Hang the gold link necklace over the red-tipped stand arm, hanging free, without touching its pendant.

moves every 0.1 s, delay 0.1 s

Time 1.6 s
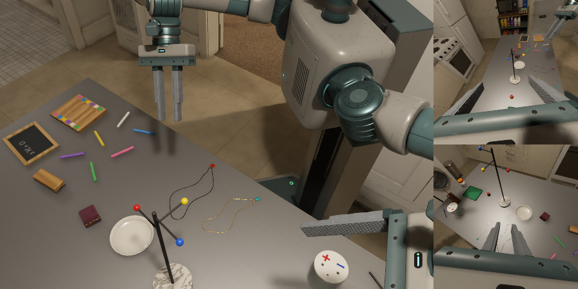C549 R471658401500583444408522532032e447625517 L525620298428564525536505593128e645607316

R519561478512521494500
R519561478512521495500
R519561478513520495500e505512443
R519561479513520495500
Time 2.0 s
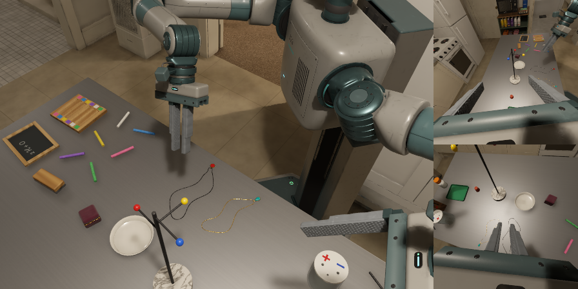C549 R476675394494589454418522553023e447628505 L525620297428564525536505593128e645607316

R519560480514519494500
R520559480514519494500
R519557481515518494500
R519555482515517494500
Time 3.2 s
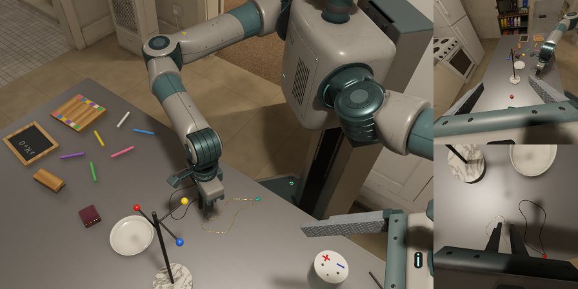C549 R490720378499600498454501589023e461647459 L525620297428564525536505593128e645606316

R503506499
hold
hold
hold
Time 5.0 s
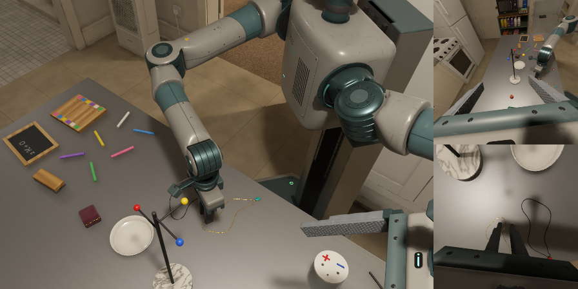C549 R491726378500600500456500590023e462650458 L525620298428564525536505593128e645606316

R501511500500501499500
R501507500
hold
hold
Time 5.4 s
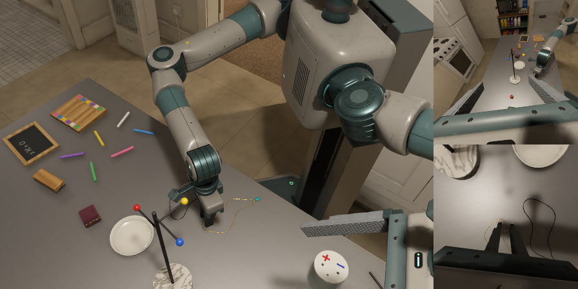C549 R491730378500600500456500590023e463653458 L525620298428564525536505593128e645606316

hold
hold
R500501501500500500478
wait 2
R501501501
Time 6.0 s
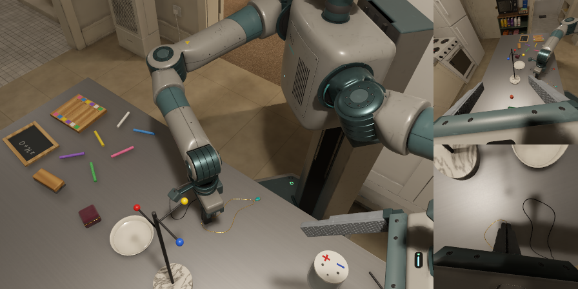C549 R491730378500600500456500590000e463653458 L525620298428564525536505593128e645606316

R502500502499500500500
R505497503498499500500
R511492506495499499500
R517484509492499498500
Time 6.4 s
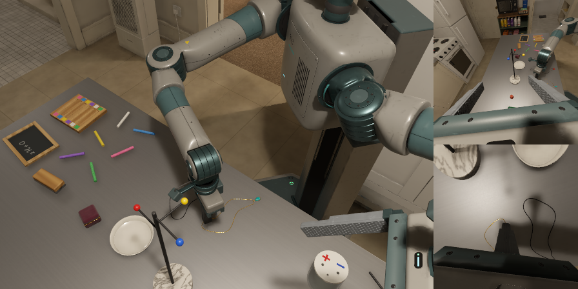C549 R492729378500600499456501590000e462653459 L525620297428564525536504593128e645606316

R525475513488499497500
R534467517485498496500 L501498502
R540461521483498496500
R545455523482497495500
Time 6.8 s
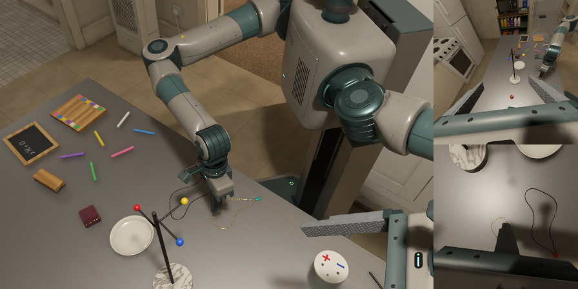C549 R501720382504599484455516588000e457652468 L525620298427564525536504593128e645606316

R546452524482497494500
R546450524482497494500e488492527
R543449523483497494500
R539448520484497495500
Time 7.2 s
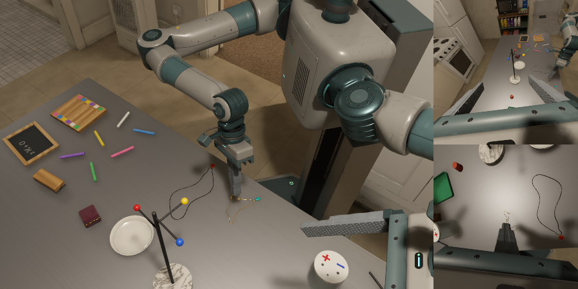C549 R513707388509594467454533582000e454650475 L525620297427564525536504593128e645606316

R533449517486496496500
R525449513487497497500
R516451509488497497500
R508453505490497498500
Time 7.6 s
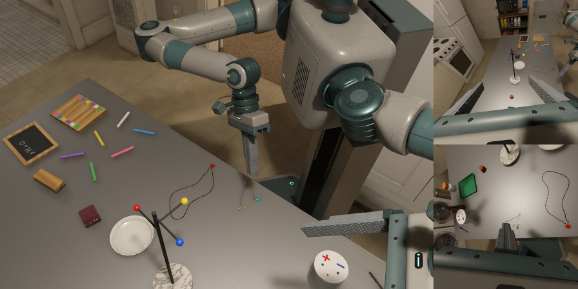C549 R524689394514586451453549573000e451646481 L525620297427564525536504593128e645606316

R501459501491498499500e495483512
R495466498493498500500
R494475497495499500500
R494483498
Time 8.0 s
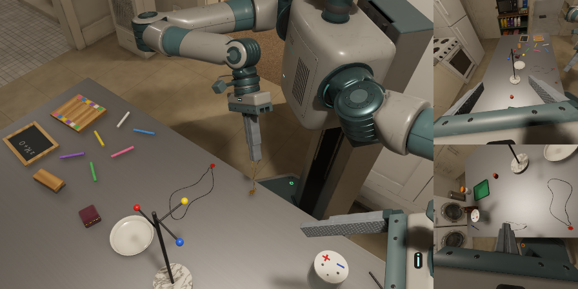C549 R523677393516582444451555567000e450640485 L525620297428564525536505593128e645607316

R496489499498500500500
hold
hold
hold
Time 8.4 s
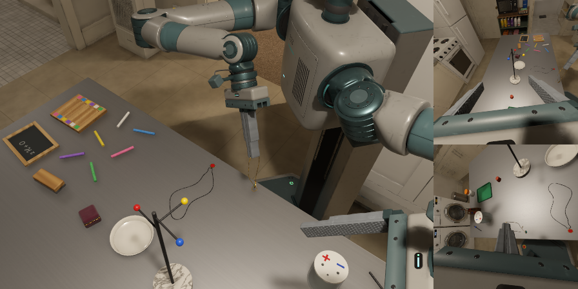C549 R522675393516581443451557567000e450639486 L525620297428564525536504593128e645607316

hold
hold
hold
hold
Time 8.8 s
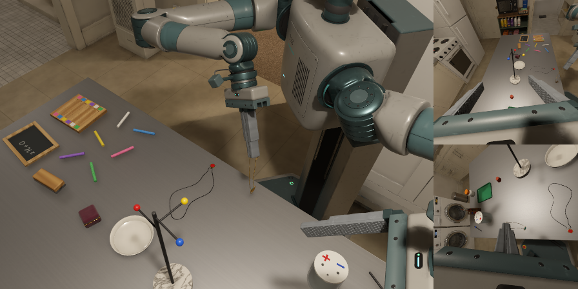C549 R522675393516581443451557567000e450639486 L525620297428564525536505593128e645607316

hold
hold
hold
hold
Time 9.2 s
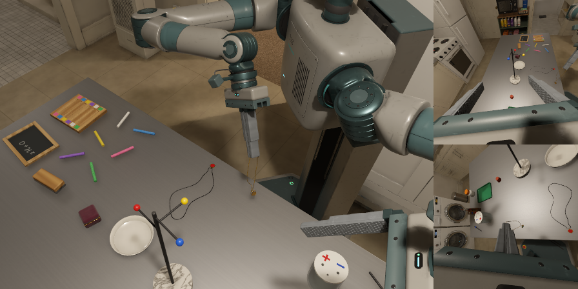C549 R522675393516581443451557567000e450639486 L525620297428564525536505593128e645607316

hold
hold
hold
hold
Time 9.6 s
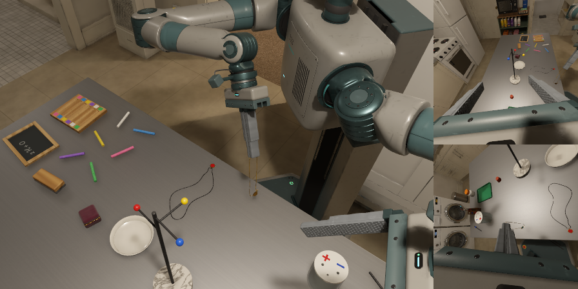C549 R522675393516581443451557567000e450640486 L525620297428564525536505593128e645607316

hold
hold
hold
hold
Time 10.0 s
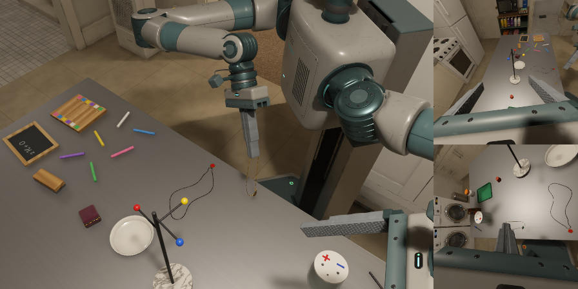C549 R522675393516581443451557567000e450640486 L525620297428564525536505593128e645607316

hold
hold
hold
hold
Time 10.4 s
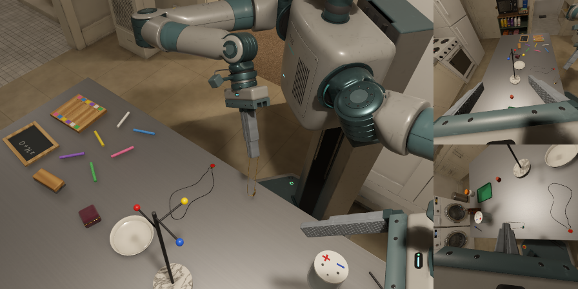C549 R522675393516581443451557567000e450640486 L525620297428564525536505593128e645607316

hold
hold
hold
hold
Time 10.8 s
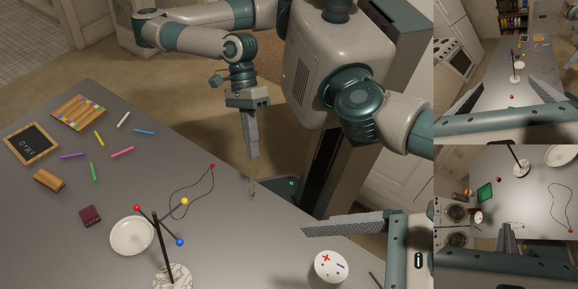C549 R522675393516581443451557567000e450639486 L525620297428564525536505593128e645607316

hold
hold
hold
hold
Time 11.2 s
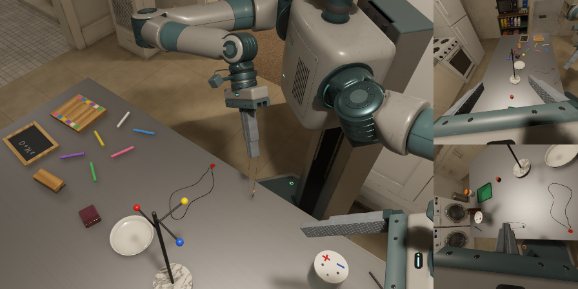C549 R522675393516581443451557567000e450639486 L525620297428564525536505593128e645607316

hold
hold
hold
hold
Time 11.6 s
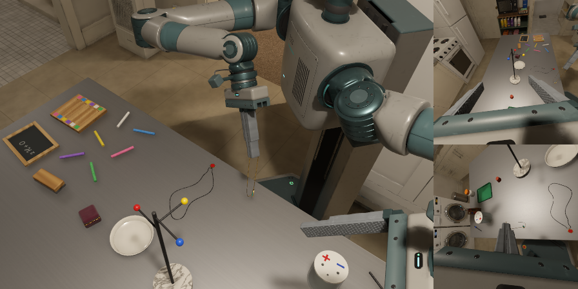C549 R522675393516581443451557567000e450639486 L525620297428564525536504593128e645607316

R499497500499500501500
R497495499498500502500
R493491496
R488488494497500502500
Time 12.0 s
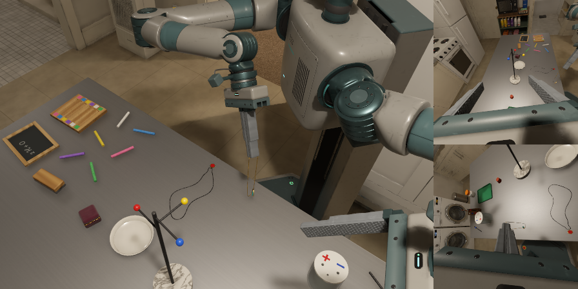C549 R521674392515580442451557566000e450639486 L525620297428564525536505593128e645607316

R482483491497500502500
R475480488496500503500
R468477484495500503500
R461475480495500504500
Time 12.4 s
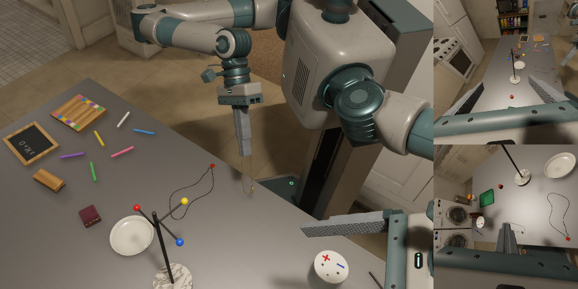C549 R514668388513578439449558564000e449637489 L525620297428564525536505593128e645607316

R453474476495500504500
R447474473495501505500e499488508
R443475470495501506500
R440477469496501506500
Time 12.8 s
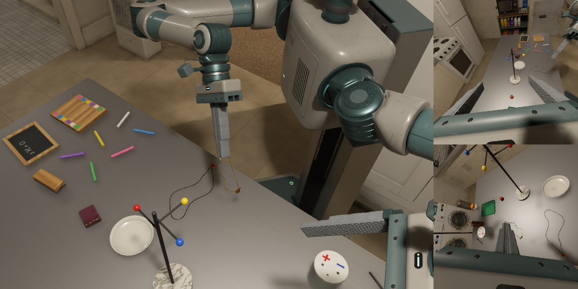C549 R500661381509576436447558561000e448635492 L525620297427564525536505593128e645607316

R439479467496501506500
R438480465496501505500
R440483464496501505500
R443484463497501504500
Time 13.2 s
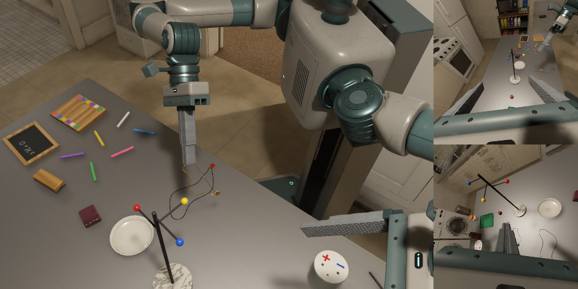C549 R480655370505574433444557559000e449632491 L525620297427564525536505593128e645607316

R447485464497501504500
R452486466
R459488470498501503500
R466489473
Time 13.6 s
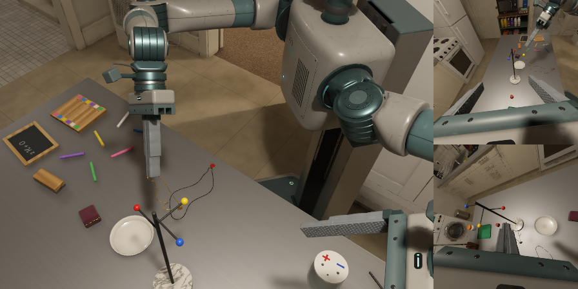C549 R462650358502573431442557558000e451631483 L525620297428564525536505593128e645607316

R474491477
R480492482
R486494487
R490495491
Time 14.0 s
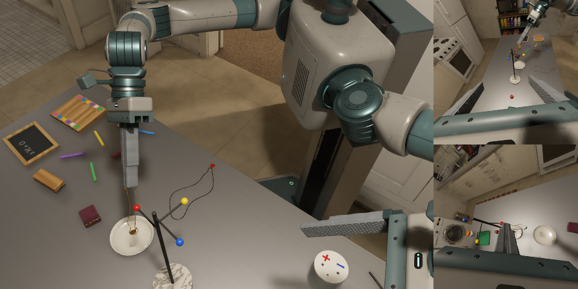C549 R454648351501572431442556558000e452629478 L525620297428564525536505593128e645607316

hold
hold
R500499501499500501500
hold
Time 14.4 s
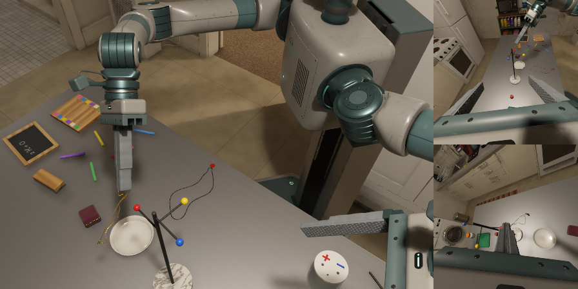C549 R452647349501572431442556558000e453629476 L525620297428564525536505593128e645607316

hold
hold
hold
hold
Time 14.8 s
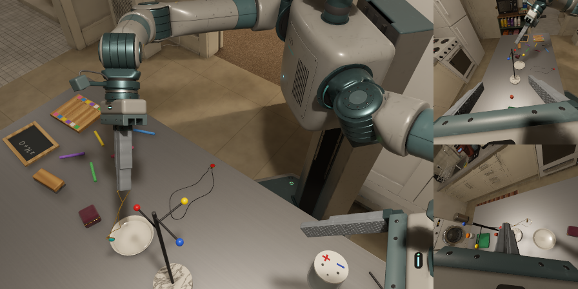C549 R452648349500572430441556558000e453629476 L525620297428564525536505593128e645607316

hold
hold
hold
hold
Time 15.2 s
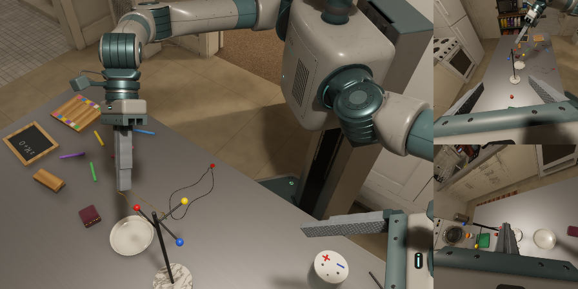C549 R452648349500572430441556558000e453629476 L525620297428564525536505593128e645607316

hold
hold
hold
hold
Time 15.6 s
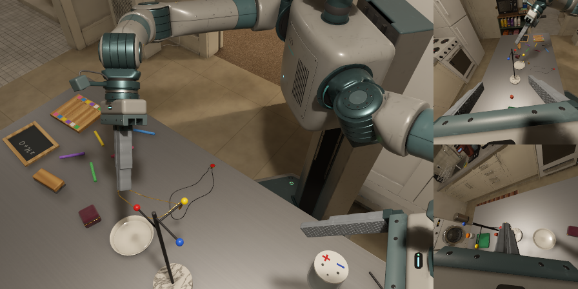C549 R452648349500572430441556558000e453629476 L525620297428564525536505593128e645607316

hold
hold
hold
hold
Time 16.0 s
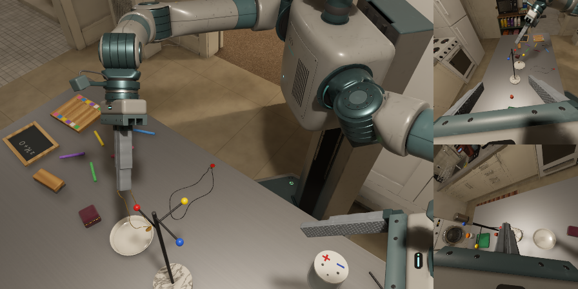C549 R452648349500572430441556558000e453629476 L525620297428564525536505593128e645607316

hold
hold
hold
hold
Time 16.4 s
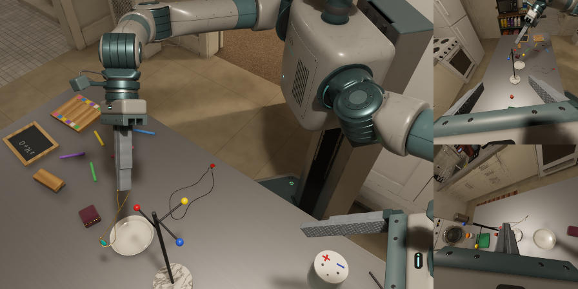C549 R452648349500572430441556558000e453629476 L525620297428564525536505593128e645607316

hold
hold
hold
hold
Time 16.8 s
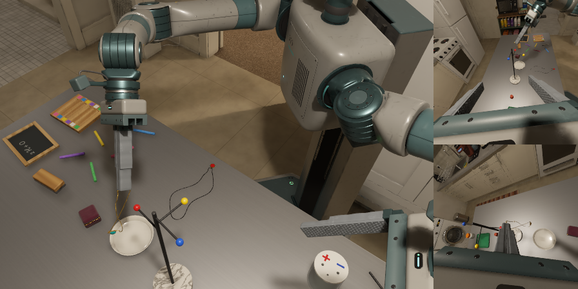C549 R452648349500572430441556558000e453629476 L525620297428564525536505593128e645607316

hold
hold
hold
hold
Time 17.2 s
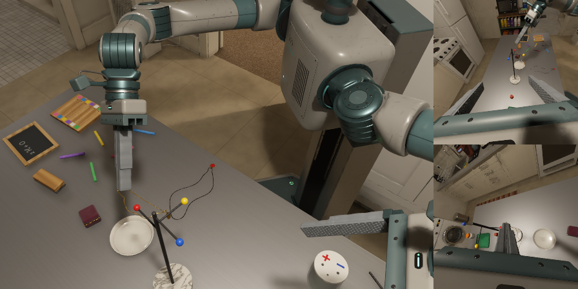C549 R452648349500572430441556558000e453629476 L525620297428564525536505593128e645607316

hold
hold
hold
hold
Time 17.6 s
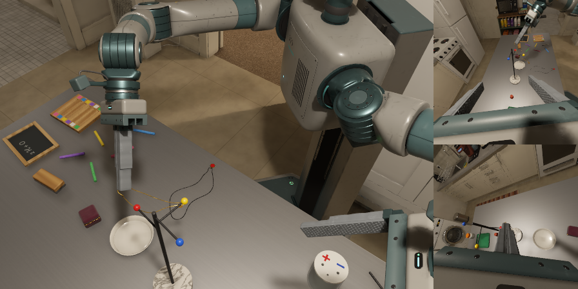C549 R452648349500572430441556558000e453629476 L525620297428564525536505593128e645607316

hold
hold
hold
hold
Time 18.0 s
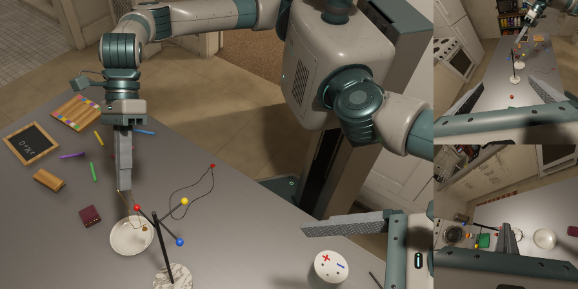C549 R452648349500572430441556558000e453629476 L525620297428564525536505593128e645607316

hold
hold
hold
hold
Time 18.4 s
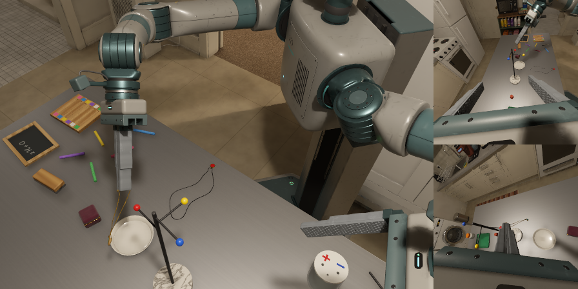C549 R452648349500572430441556558000e453629476 L525620297428564525536505593128e645607316

hold
hold
hold
hold
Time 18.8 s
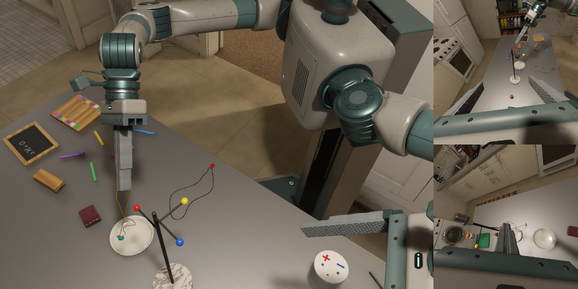C549 R452648349500572430441556558000e453629476 L525620297428564525536505593128e645607316

hold
hold
hold
hold
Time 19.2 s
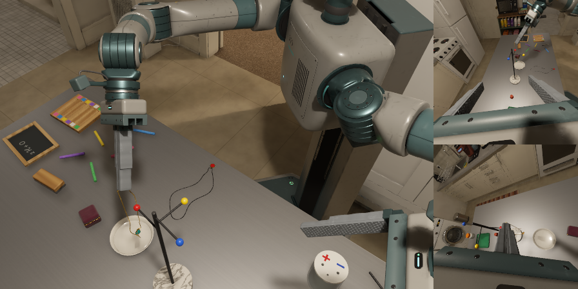C549 R452648349500572430441556558000e453629476 L525620297428564525536505593128e645607316

hold
hold
hold
hold
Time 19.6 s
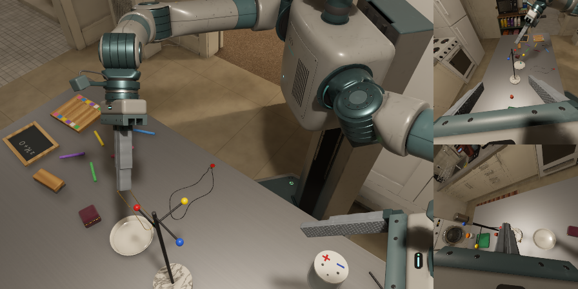C549 R452648349500572430441556558000e453629476 L525620297428564525536505593128e645607316

hold
hold
hold
hold
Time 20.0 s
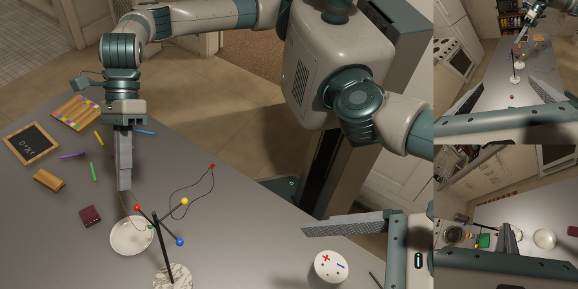C549 R452648349500572430441556558000e453629476 L525620297428564525536505593128e645607316

hold
hold
hold
hold
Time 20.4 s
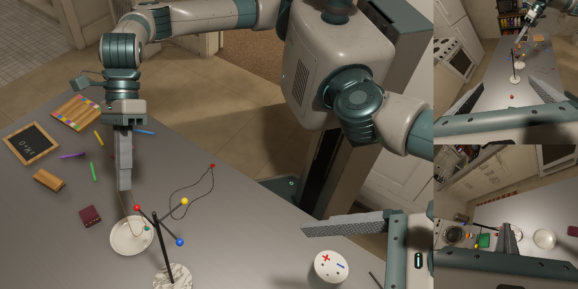C549 R452648349500572430441556558000e453629476 L525620297428564525536505593128e645607316

hold
hold
hold
hold
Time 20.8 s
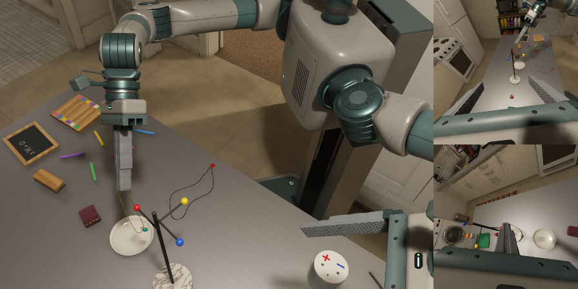C549 R452648349500572430441556558000e453629476 L525620297428564525536505593128e645607316

hold
hold
hold
hold
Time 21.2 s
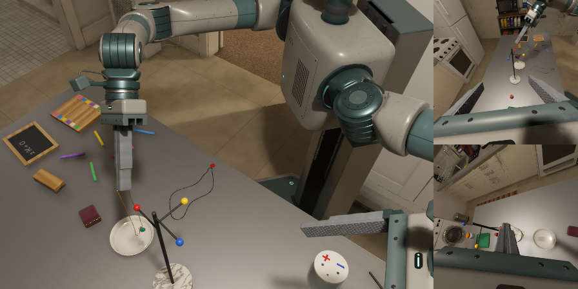C549 R452648349500572430441556558000e453629476 L525620297428564525536505593128e645607316

hold
hold
hold
hold
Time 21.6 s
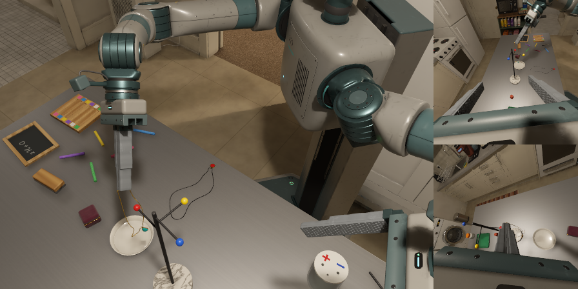C549 R452648349500572430441556558000e453629476 L525620297428564525536505593128e645607316

hold
hold
hold
hold
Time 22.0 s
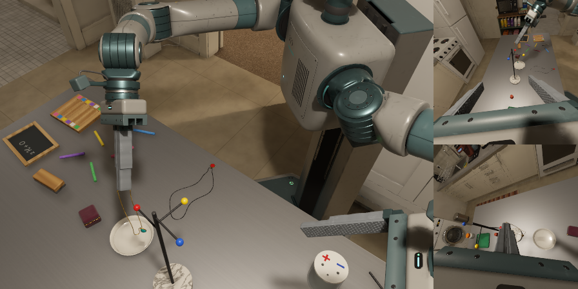C549 R452648349500572430441556558000e453629476 L525620297428564525536505593128e645607316

hold
hold
hold
hold
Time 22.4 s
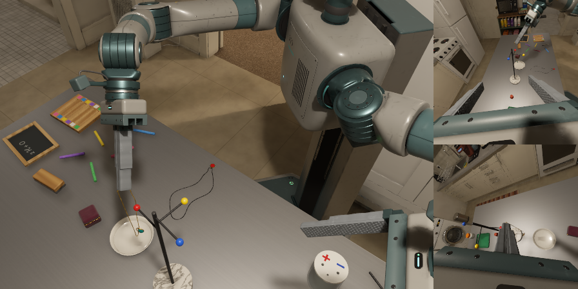C549 R452648349500572430441556558000e453629476 L525620297428564525536505593128e645607316

hold
hold
hold
hold
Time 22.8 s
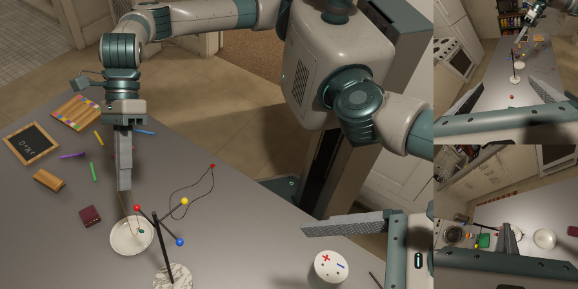C549 R452648349500572430441556558000e453629476 L525620297428564525536505593128e645607316

hold
hold
hold
hold
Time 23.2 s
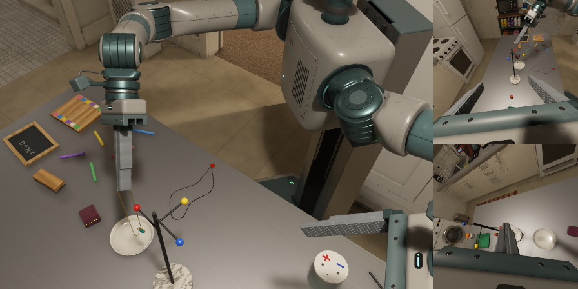C549 R452648349500572430441556558000e453629476 L525620297428564525536505593128e645607316

hold
hold
hold
hold
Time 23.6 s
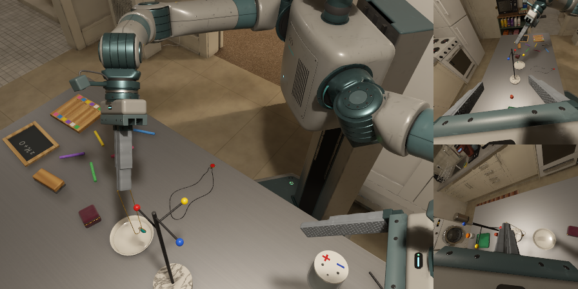C549 R452648349500572430441556558000e453629476 L525620297428564525536505593128e645607316

hold
hold
hold
hold
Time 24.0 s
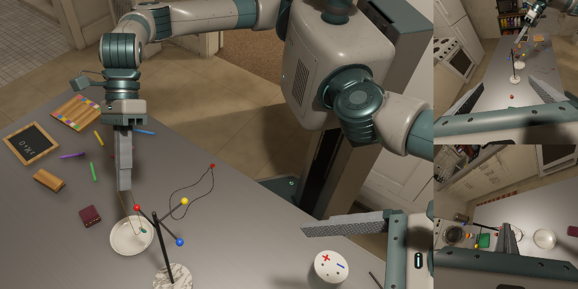C549 R452648349500572430441556558000e453629476 L525620297428564525536505593128e645607316

hold
hold
hold
hold
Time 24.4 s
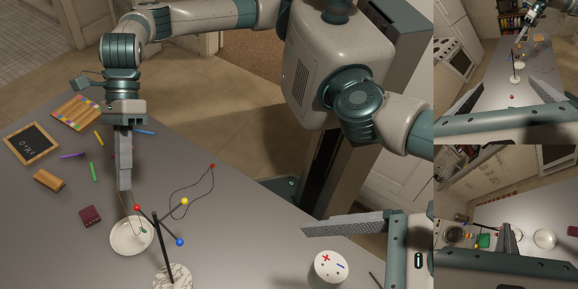C549 R452648349500572430441556558000e453629476 L525620297428564525536505593128e645607316

hold
hold
hold
hold
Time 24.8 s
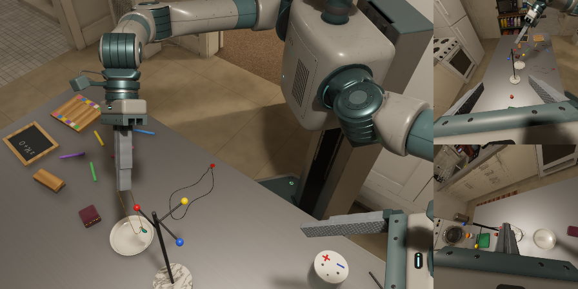C549 R452648349500572430441556558000e453629476 L525620297428564525536505593128e645607316

hold
hold
hold
hold
hold
